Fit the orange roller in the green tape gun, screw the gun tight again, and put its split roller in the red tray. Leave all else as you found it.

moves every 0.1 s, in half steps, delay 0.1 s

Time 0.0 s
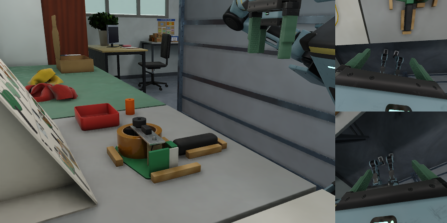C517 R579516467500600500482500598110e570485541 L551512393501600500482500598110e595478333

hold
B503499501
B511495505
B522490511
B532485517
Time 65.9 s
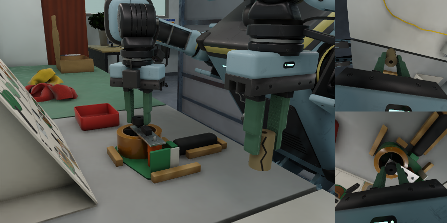C517 R484550400500600501588500452029e471491476 L533538339500600500412500453029e599502302

R500508500500614498500
R500508500500614498500e509478502
R500508500500614498500e511472504
R502508500500614498500
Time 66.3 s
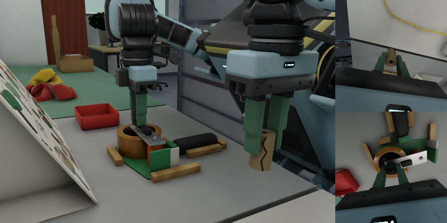C517 R484550400500600500532500405029e472487476 L533538339500600500412500453029e599502302

R502508500500614498500
R502508500500606498500
R502508500500566500500
R502508500500524500500
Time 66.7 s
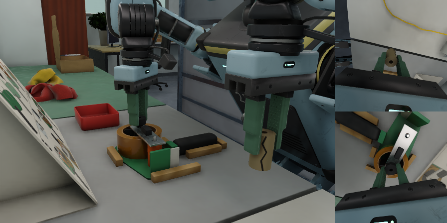C517 R484550400500600500447500415029e475481476 L533538339500600500412500453029e599502302

hold
hold
R502508500500500498510
R502508500500500498509
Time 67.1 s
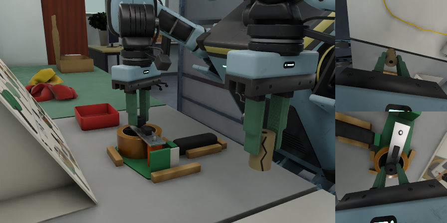C517 R484550400500600500443500418029e475481476 L533538339500600500412500453029e599502302

hold
hold
R500496500500494500500
R500486498500462500500
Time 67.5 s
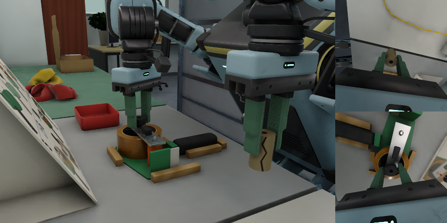C517 R484551400500600500443500418038e475481476 L533538339500600500412500453029e599502302

R501476498498426500500
R502482500499402502500
R500494500500392502500e490520502
R500500500500388500500
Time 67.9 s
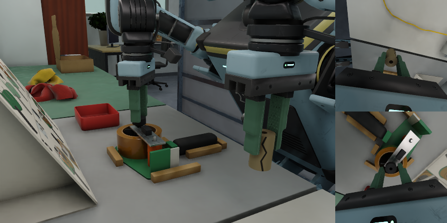C517 R485547400500600500498500400038e473485476 L533538339500600500412500453029e599502302

R500502500500386500500
R500502500500386500500e490524500
R500500500500386500500
R500500500498388500500
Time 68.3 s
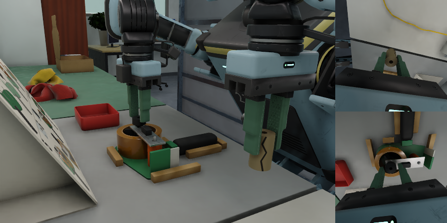C517 R485547400500600500574500433038e471490476 L533538339500600500412500453029e599502302

R498500500498386500500e494518499
R500500500500386502500
R500500500500386502500
R500500500500386500500
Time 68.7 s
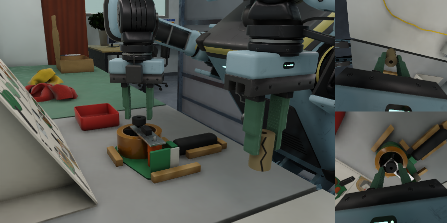C517 R484547400500600500599500512038e470495476 L533538339500600500412500453029e599502302

R498500500500386500500e495518497
R500500500500386500500
R502500500498388500500
R502502500500386500500e498512499
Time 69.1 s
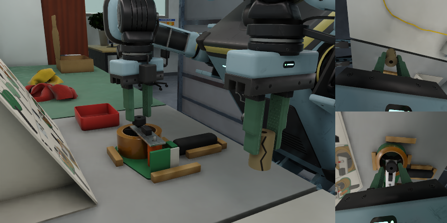C517 R484547400500600500555500583038e468499476 L533538339500600500412500453029e599502302

R498500500500388502500
R500500498500386500500
R500500500500386500500
R500500500500386502500
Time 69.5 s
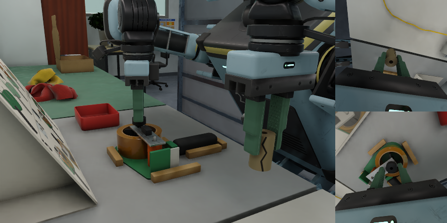C517 R484547400500600500474500596038e468502475 L533538339500600500412500453029e599502302

R500500500500386502500e498510500
R502500500500386500500
R500502500500390500500
R500512500500408500500
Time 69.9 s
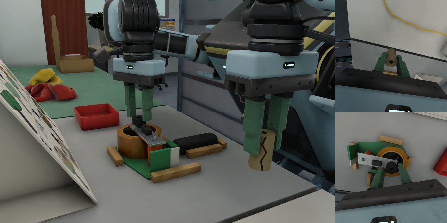C517 R485547400500600500415500553038e467504475 L533538339500600500412500453029e599502302

R500520500500436500462
R500514500500466500500
hold
R500508500500498500500
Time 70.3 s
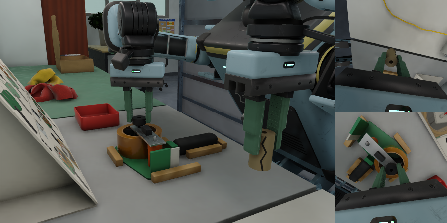C517 R484549400500600500400500503031e467507474 L533538339500600500412500453029e599502302

R500508500500508500500e500494502
R500508500500550500500
R500506500500594500500
R500506500500614500500
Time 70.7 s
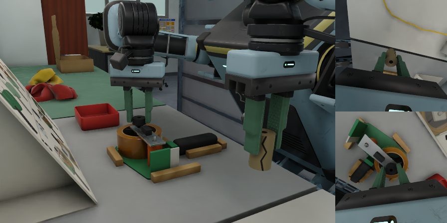C517 R484549400500600500404500528031e467506475 L533538339500600500412500453029e599502302

R500506500500618498500
R500506500500620498500e501486504
R502506500500620498500
R502506500500618498500
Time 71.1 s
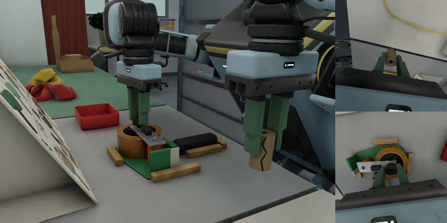C517 R484549400499600500460500591031e468503475 L533538339500600500412500453029e599502302

R502506500500620498500
R501506498500620498500
R501506498500618498500e502488501
R501506498500620498500
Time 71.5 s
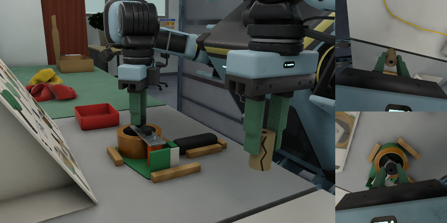C517 R484549400499600501544500590031e468500475 L533538339500600500412500453029e599502302

R501508498500620498500e503484503
R501508498498620499500e503484503
R501508498498620499500e503486503
R501508496500620498500e505482503
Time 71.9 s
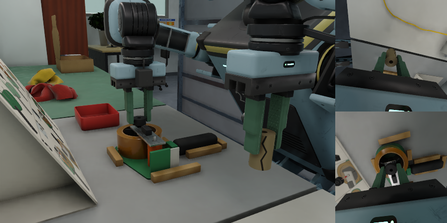C517 R484549400500600500598500522031e469496476 L533538339500600500412500453029e599502302

R501508496500618498500
R499508496500618498500
R499508496500618498500
R499508496500620498500
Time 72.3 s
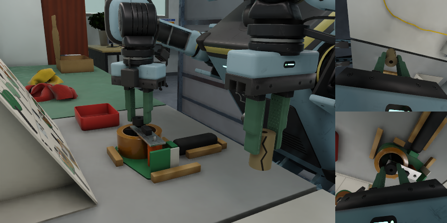C517 R485549400500600501579500439031e470492476 L533538339500600500412499453029e599502302

R500508498500620498500
R500508498500620500500e510474500
R500508498500620500500e512470499
R500508498500620498500e511474502
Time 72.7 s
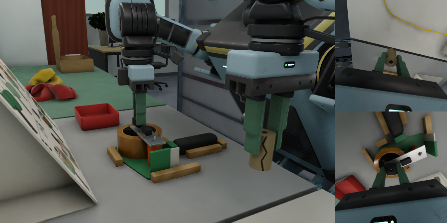C517 R485549400500600500504500400031e472487476 L533538339500600500412500453029e599502302

R498508499500612498500
R498508500500572500500
hold
hold
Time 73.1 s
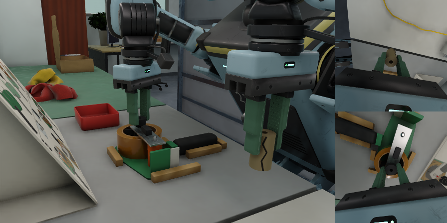C517 R485549400500600500444500417031e474483476 L533538339500600500412500453029e599502302

hold
R498508500500504500510
R498508500500504500507
R500506500500502500500
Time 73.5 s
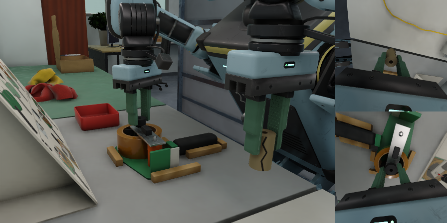C517 R484550400500600500443500418040e474484476 L533538339500600500412500453029e599502302

hold
R500494500500480500500
R500484500500444500500
R498482500500412500500
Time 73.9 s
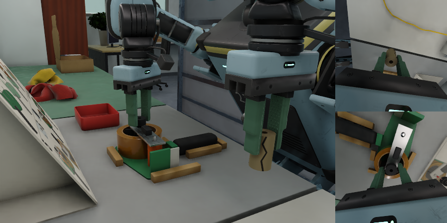C517 R485549400500600500460500408038e473484476 L533538339500600500412500453029e599502302

R500490498498396500500
R500498498498390500500
R500500500500386502500e493518497
R500500500500386502500
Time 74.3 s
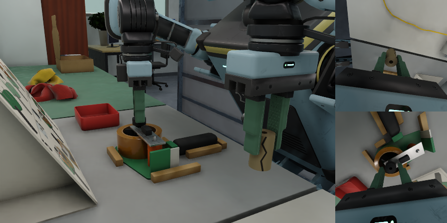C517 R484547400500600500539500408038e471489476 L533538339500600500412500453029e599502302

R500500500500386500500
R500502500500386500500
R500502500498386500500
R500500500498386500500e496514499
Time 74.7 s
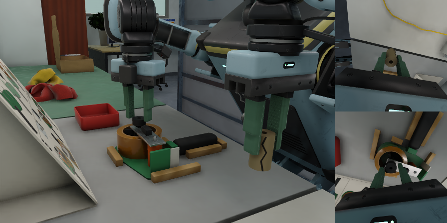C517 R485548400500600500595500470038e469495476 L533538339500600500412500453029e599502302

R500498500500388502500
R500500500500388502500
R500502500500386500500
R498500500500386500500
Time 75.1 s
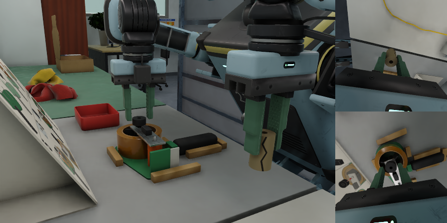C517 R484548400500600500585500552038e469498475 L533538339500600500412500453029e599502302

R500500500500386500500e498512499
R502500500500388500500
R502500500500386500500
R500500500500386500500
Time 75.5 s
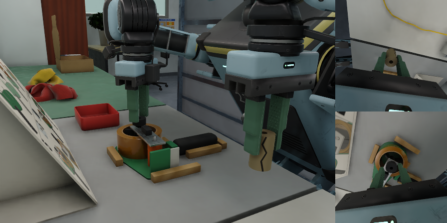C517 R485547400500600500516500599038e468502475 L533538339500600500412500453029e599502302

R498500500500386502500
R500500500499386502500e498510500
R500500500500386500500
R500500500500386500500
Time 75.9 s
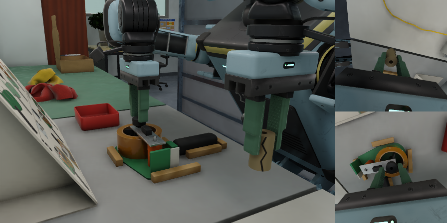C517 R484547400500600500435500576038e467505475 L533538339500600500412500453029e599502302

R500502498500388500500
R500506500500398502500e500506498
R500516500500422502500
R500518500500450500462
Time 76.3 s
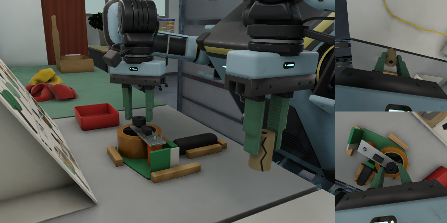C517 R484549400500600500401500513038e467507474 L533538339500600500412500453029e599502302

R500512500500478500500
hold
hold
R500500500500528500500
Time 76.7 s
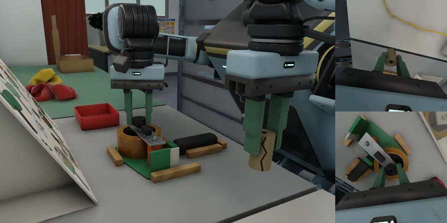C517 R484550400500600500400500503031e467508474 L533538339500600500412500453029e599502302

R500500500500574500500
R500498500500606500500
R500500500500614498500
R500500500500616498500e501486504
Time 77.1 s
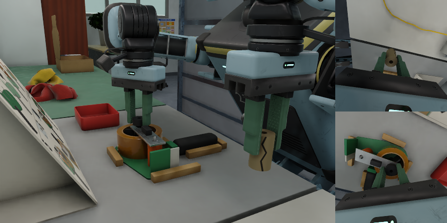C517 R484550400500600500425500566031e467507475 L533538339500600500412500453029e599502302

R500500500500616498500
R502500500500616498500
R502500500500618498500
R502500500500618498500e502482501
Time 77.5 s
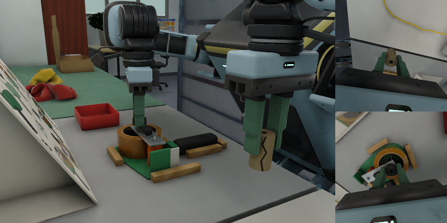C517 R484550400499600501503500600031e467504475 L533538339500600500412500453029e599502302

R501500498500618498500
R501500498500616498500
R501500498498616499500
R501500496498616499500
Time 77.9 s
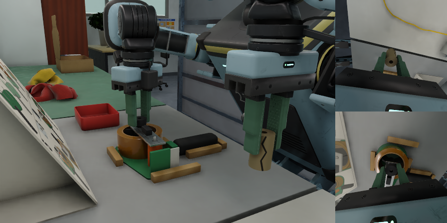C517 R484551400500600501579500561031e468501476 L533538339500600500412500453029e599502302

R501500496500616498500e504482501
R501500496500618498500
R501500496500616498500
R501500496500616498500
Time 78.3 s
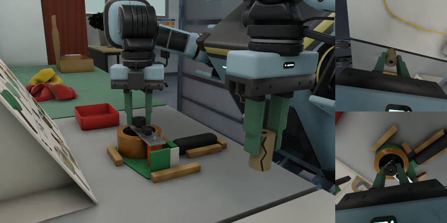C517 R484550400500600501598500478031e469497476 L533538339500600500412500453029e599503302

R501500496500618498500
R499500496500618498500
R499500496500616498500e507476503
R499500496500616500500
